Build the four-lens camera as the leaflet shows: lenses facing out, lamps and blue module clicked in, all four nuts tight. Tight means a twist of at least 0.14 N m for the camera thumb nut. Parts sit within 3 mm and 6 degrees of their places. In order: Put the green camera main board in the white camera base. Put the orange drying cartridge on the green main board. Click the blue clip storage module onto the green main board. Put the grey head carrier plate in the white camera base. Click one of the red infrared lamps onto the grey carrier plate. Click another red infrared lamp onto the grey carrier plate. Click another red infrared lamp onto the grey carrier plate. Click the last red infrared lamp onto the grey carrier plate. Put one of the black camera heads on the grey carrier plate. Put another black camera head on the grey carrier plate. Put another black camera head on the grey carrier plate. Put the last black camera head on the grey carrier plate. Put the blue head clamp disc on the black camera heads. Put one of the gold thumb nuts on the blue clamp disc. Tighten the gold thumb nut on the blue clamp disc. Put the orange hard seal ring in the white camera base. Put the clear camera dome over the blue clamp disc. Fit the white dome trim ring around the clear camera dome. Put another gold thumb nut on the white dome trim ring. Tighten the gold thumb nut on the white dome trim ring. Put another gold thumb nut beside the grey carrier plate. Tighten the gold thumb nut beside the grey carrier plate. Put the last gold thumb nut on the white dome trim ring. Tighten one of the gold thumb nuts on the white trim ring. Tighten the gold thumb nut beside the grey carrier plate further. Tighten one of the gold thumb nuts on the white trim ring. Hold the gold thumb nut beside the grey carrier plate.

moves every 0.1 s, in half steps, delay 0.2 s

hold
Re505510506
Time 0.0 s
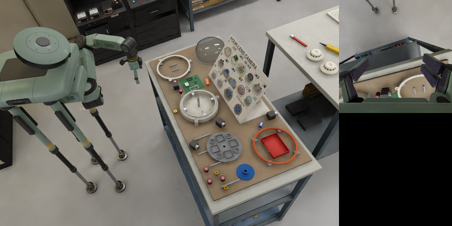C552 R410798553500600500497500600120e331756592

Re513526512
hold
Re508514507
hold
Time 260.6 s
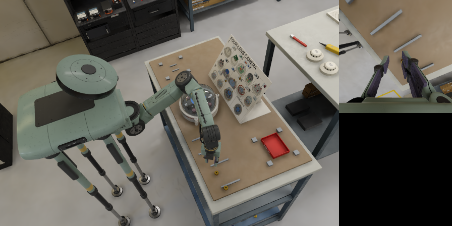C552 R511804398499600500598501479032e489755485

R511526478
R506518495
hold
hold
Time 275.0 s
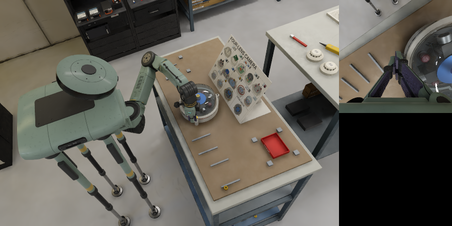C552 R490803465500600500518500598000e441759539

R510500509
R480500511
R463500512e466498515
R454500513
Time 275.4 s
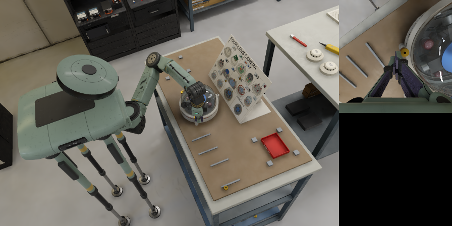C552 R498803464500600500518500598000e445759537

R455500511
R475500501
R505500491
R540500485
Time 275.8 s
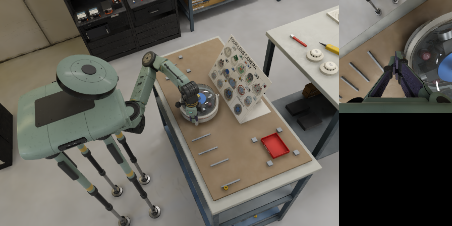C552 R490803466501600500518500598000e440759539

R560500489
R542500498
R510500509
R479500513e476500511
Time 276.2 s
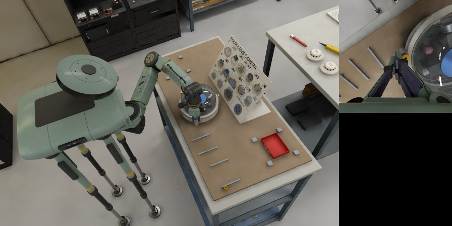C552 R497803464500600500518500598000e446758536

R463500512e466498515
R454500513e464502516
R455500511e466504515
R477500501e486498504
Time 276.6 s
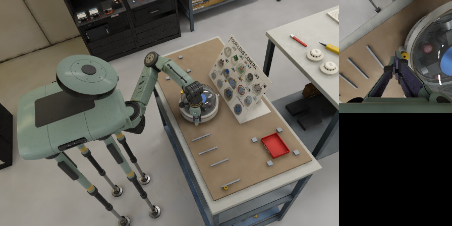C552 R495803465500600500518500598000e443758537

R505500491
R540500485
R560500487
R544500499
